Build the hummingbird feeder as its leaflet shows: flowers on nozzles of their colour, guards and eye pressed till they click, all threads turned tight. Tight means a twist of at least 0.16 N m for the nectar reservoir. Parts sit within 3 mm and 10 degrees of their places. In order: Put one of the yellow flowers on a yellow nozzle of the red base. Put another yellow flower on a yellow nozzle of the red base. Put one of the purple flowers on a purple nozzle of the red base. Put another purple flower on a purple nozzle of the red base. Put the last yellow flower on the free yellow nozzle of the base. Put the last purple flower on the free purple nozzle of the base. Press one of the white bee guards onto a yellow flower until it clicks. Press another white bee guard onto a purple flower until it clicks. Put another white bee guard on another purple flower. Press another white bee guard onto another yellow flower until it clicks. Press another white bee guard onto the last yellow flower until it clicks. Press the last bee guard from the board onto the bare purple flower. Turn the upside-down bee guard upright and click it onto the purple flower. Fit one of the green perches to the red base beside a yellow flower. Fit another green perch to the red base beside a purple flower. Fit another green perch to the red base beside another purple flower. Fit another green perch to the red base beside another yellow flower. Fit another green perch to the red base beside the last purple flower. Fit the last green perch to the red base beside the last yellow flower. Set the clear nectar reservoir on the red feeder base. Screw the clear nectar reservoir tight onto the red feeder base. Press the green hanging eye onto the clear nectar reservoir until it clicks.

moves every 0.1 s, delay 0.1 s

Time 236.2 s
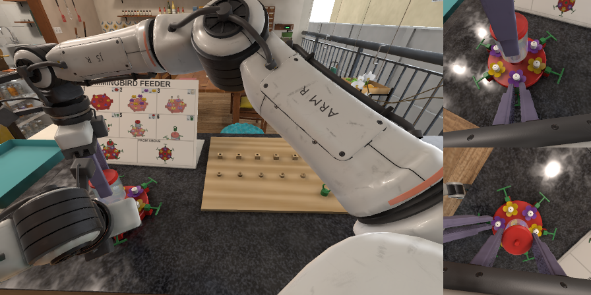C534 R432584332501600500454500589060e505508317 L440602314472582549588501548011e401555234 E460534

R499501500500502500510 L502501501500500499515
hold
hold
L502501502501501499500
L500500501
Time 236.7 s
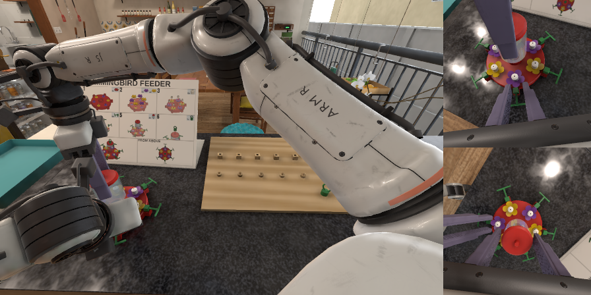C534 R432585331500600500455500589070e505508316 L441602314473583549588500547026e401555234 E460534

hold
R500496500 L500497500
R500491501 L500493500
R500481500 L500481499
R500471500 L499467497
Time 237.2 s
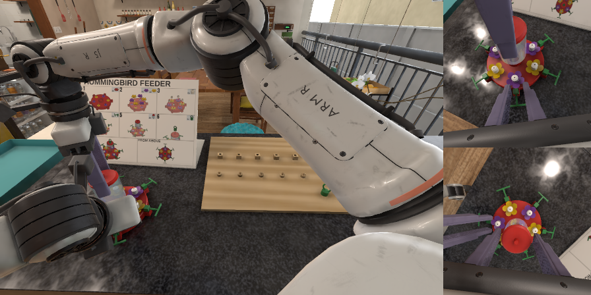C534 R432582332501600500455500589070e504508316 L441599314473583550588500547026e401554234 E460534

R505473501500498501460 L495463490499499499500
R514484504500495501460 L488469478497498499500
R529494509500490500460 L482480467496498499500e484488480
R544499514499485500462 L478492458496498498500e479492469
R555502516499481501500 L476499454495497497500e475487460
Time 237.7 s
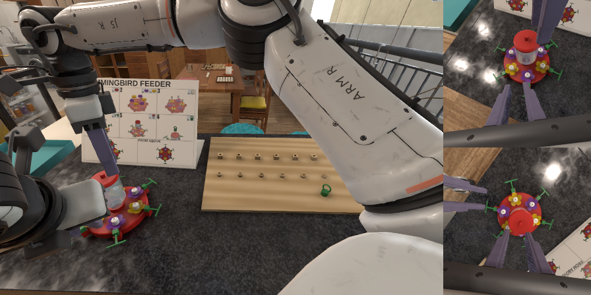C534 R441573334499600500445500584030e512502318 L435584302474585546587500549026e396547229 E460534

R560505517499480501500 L476502452495497497500e477488457
R562512516499479500500e561505519 L476502451494497497500
R563522515498479500500e560514520 L475501452494497497500
R562528513498479500500e561523519 L476501454495497497500
R563532512499479499500e559529513 L479503457495497497500
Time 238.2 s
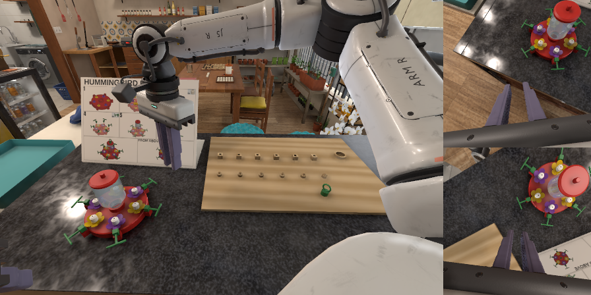C534 R474580344497600497418499557017e546502331 L422584276477590538585499553026e385543205 E460534

R562526510499479500500e559533507 L483502466495498498500
R563518508499479499500e559533500 L490502479
R564510507499480499500e556527492 L495501491498499500500
R563503505499480499500
R563500502498479499500
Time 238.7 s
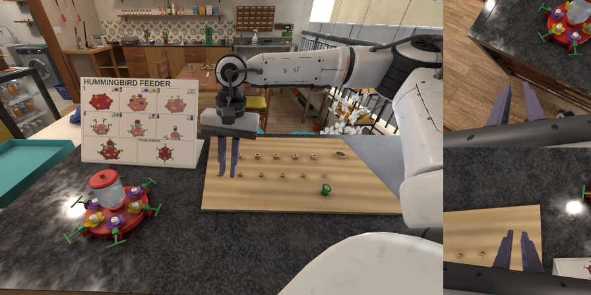C534 R508590348498600495402499520017e579519333 L416584264478592533583500555026e382543188 E460534

R564499500498479499500
R565499499499479499500
R565500497499479499500
R564500496498479498500
R564500495498479498500
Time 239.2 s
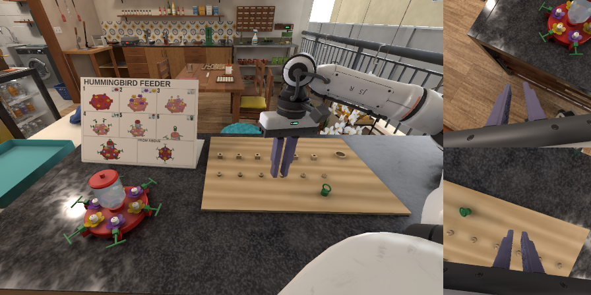C534 R543590348500600493402499480017e605539319 L416585264478592532583500556026e382543188 E460534

R558499494499482498500e522522470
R546499495499486498500e518504474
R537499496499488498500e515496477
R533499497499489498500e513495479
R528499497499491498500e511495482
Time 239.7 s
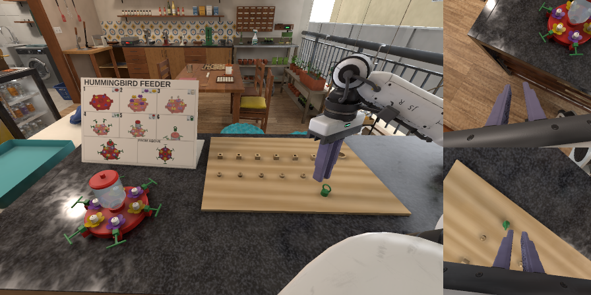C534 R570590346504600492412499452017e617550303 L416585264478592532583500556026e382543188 E460534

R521500497499494499500e507497487
R511504499e504499492
R503508500500499500500e502497496 L500500500
R500507500
hold
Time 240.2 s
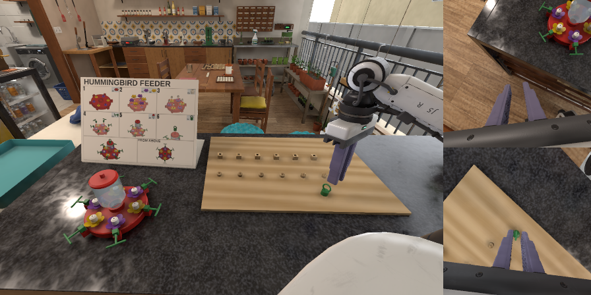C534 R577592345505599491417500445017e621547297 L416584264478592532583500556026e382543188 E460534

hold
hold
R499506501
R498512502e500495500
R499516501e502493496
R500518500e502490496
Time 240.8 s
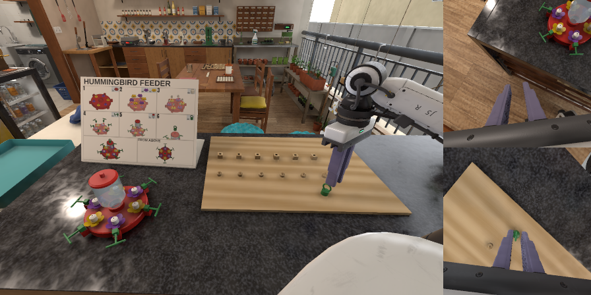C534 R577595345505599491417500445017e621546296 L416584264478592532583500556026e382543188 E460534

R500518500e502489496
R500515500e501495497
R500510500
R500506500
R500503500
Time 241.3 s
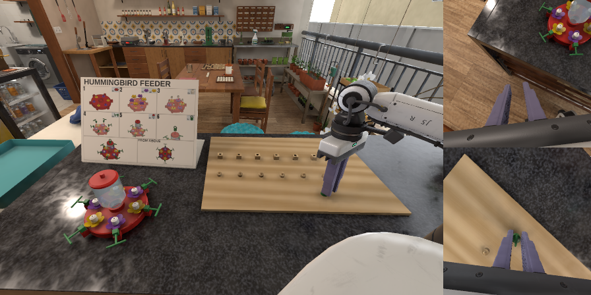C534 R577603345505600492417500445017e622543294 L416585264478592532583500556026e382543188 E460534

hold
hold
R500502500500500500483
hold
hold
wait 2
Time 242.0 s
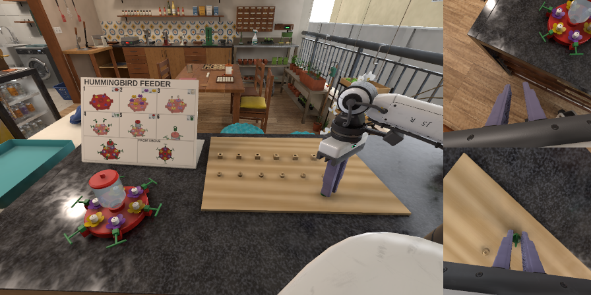C534 R577604346505600492416500445015e623543294 L416585264478592532583500556026e382543188 E460534

hold
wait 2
R500501500
R500497500
R497485500
R491474500500501500500
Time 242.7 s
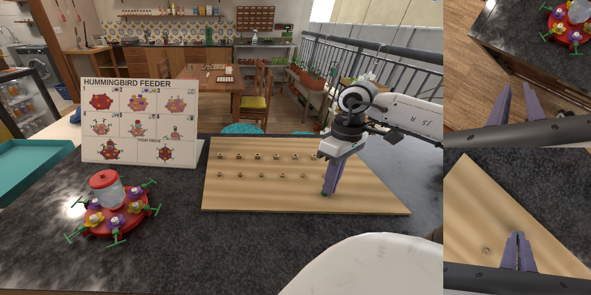C534 R577603345505600492416500445004e622543294 L416585264478592532583500556026e382543188 E460534

R476476502500503499500e491494521
R461484505499505499500
R448492506499507500500
R441498506500508501500
R439500505500508501500
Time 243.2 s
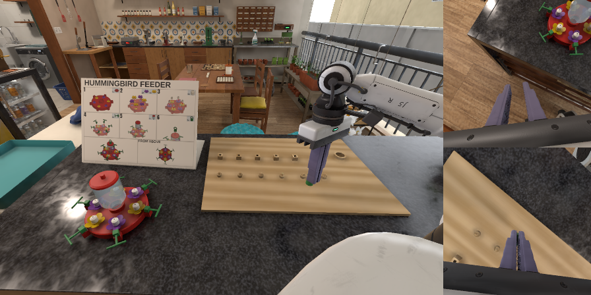C534 R561594347505599491413500451004e615541308 L416585264478592532583500556026e382543188 E460534

R438500504500508501500
R438500503500508500500
R438500502500508500500
R439499500501508501500
R439497498501509501500
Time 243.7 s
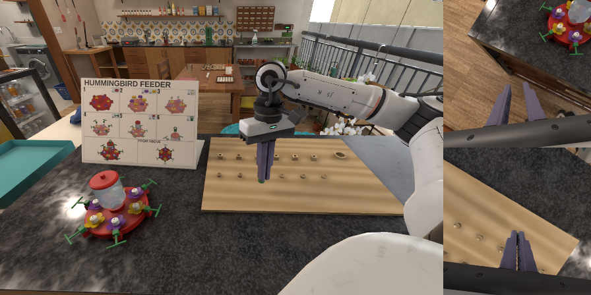C534 R527594349505599490406501465004e593540329 L416585264478592532583500556026e382543188 E460534

R439490496500509501500
R439481495500508501500e448488517
R440472493501508501500
R440466491501508501500
R440465489500508501500e443470501
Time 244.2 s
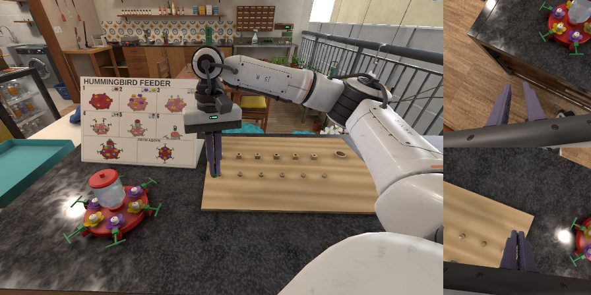C534 R493585346503599490402501481004e563535340 L416584264478592532583500556026e382543188 E460534

R440466488500508500500e444466494
R440471486501508501500e444474490
R440479484501508501500
R441488484501508501500
R442496484500508501500
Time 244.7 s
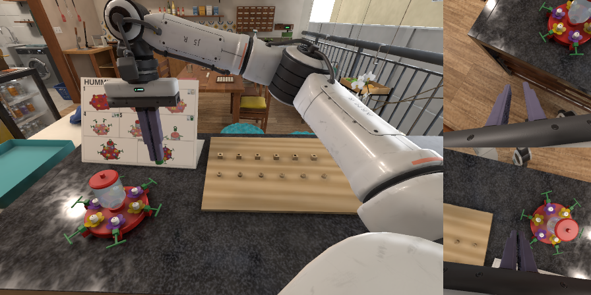C534 R460568338501599490400501496004e531522336 L416585264478592532583500556026e382543188 E460534

R446500484500508501500
R453502486501507501500
R468502491501504501500
R483503496500502501500
R494505500
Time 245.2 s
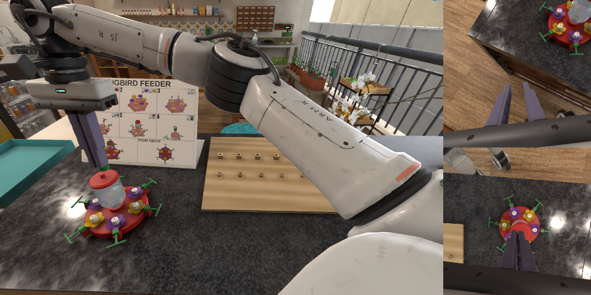C534 R434567330500599490400501509004e506519323 L416585264478592532583500556026e382543188 E460534

R499507501
R500505500
hold
hold
R500503500
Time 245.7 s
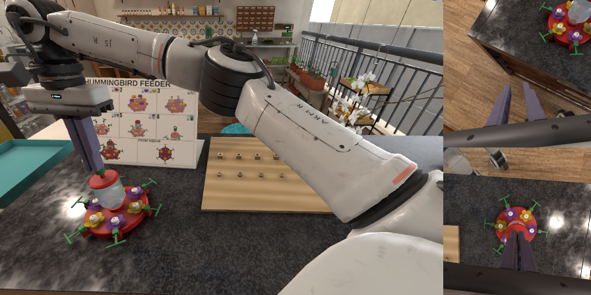C534 R432569329499599490400500510004e504520322 L416585264478592532583500556026e382543188 E460534

R500506500
R500507501
R500506500
R500506500
R500507500
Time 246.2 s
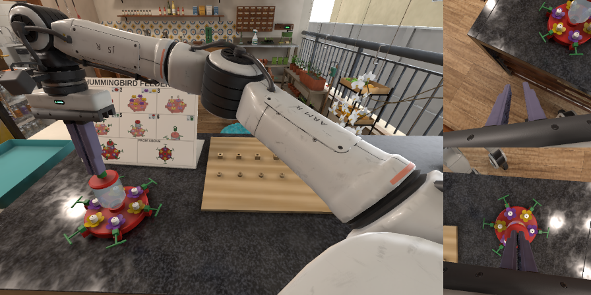C534 R432572329499599490400500510004e505522323 L416585264478592532583500556026e382543188 E460534

R500509500
R500510499
R500514499
R500516499
R500516499
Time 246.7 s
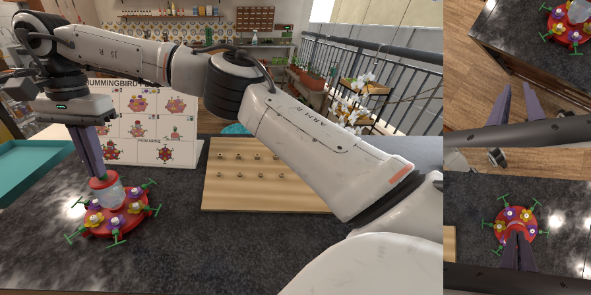C534 R432574330498600491401499510004e505523324 L416585264478592533583500556026e382543188 E460534

hold
hold
R500510500
R500505500
R500502500
R500499500
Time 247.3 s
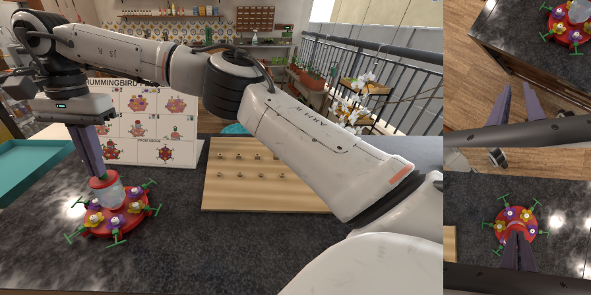C534 R432573330499600491400500510004e505522324 L416585264478592532583500556026e382543188 E460534

R500497500
R500497499
R500497499
hold
hold
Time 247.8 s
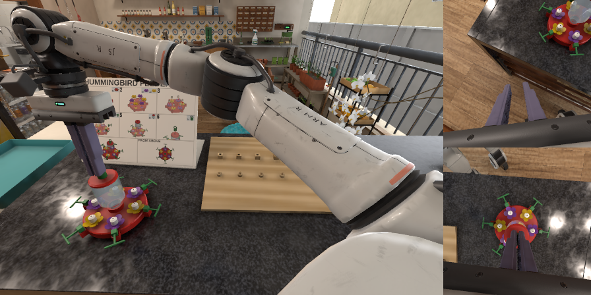C534 R432573329499599490400500510004e505522323 L416585264478592532583500556026e382543188 E460534

hold
R500502499
R500504498501500500513
hold
hold
hold
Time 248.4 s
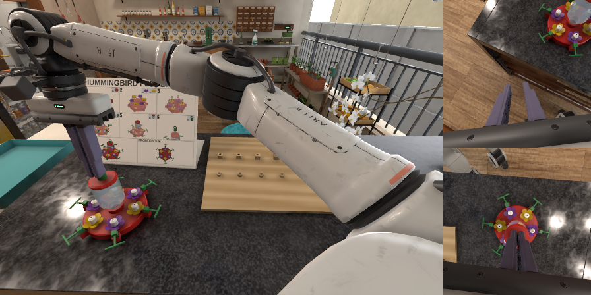C534 R432573329499600491400500510004e505522324 L416585264478592532583500556026e382543188 E460534

R500500500
R500496499
R500490499
R500478500
R501468499499500500533
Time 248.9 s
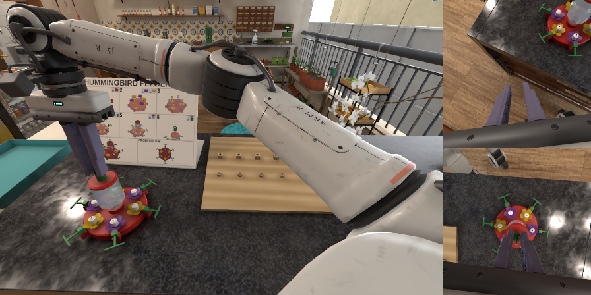C534 R432571329499600490400500510017e505521323 L416585264478592532583500556026e382543188 E460534

R506469496
R514476492
R526486486e530489516
R537495479e542488522
R541500477
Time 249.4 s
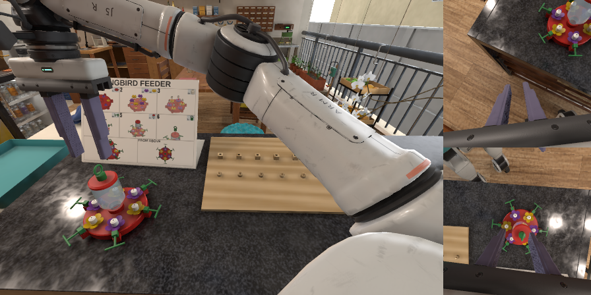C534 R438558325499599490400500510050e510514324 L416585264478592532583500556026e382543188 E460534

R540501477
R529501483
R516500491
R506500496
hold
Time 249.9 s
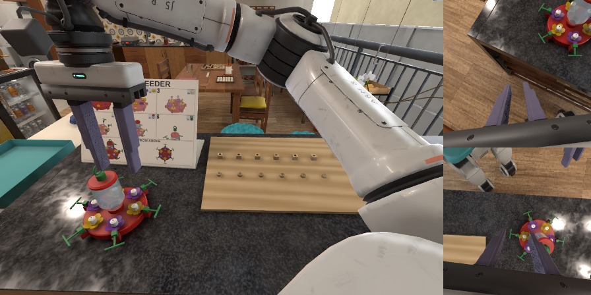C534 R455558316498600490401499510050e528512332 L416585264478592532583500556026e382543188 E460534

R500501500500500499500
R500501500
hold
hold
hold
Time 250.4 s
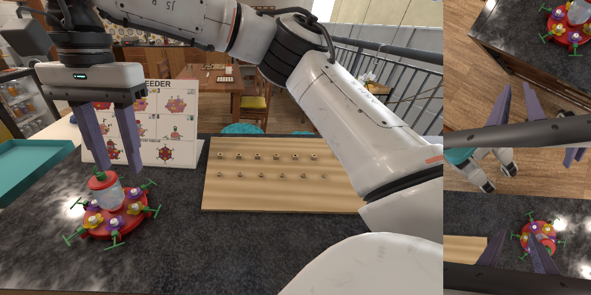C534 R456558316499600490401500510050e528512332 L416585264478592532583500556026e382543188 E460534

hold
hold
hold
hold
hold
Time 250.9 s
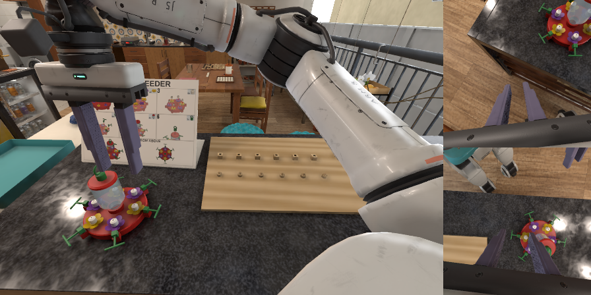C534 R456558316499600490401500510050e528512332 L416585264478592532583500556026e382543188 E460534

done
